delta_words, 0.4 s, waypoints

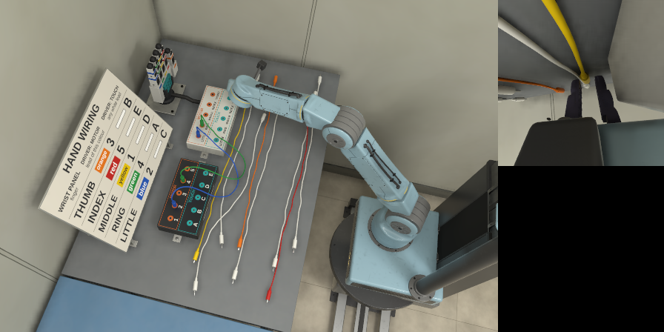R 34 1275 911, 16 79 60, -96 -1 27, 19. Base. Camera 1296, 1 90 43, 100 -1 0

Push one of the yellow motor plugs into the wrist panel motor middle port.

R down 3 tipaway 0 close 19
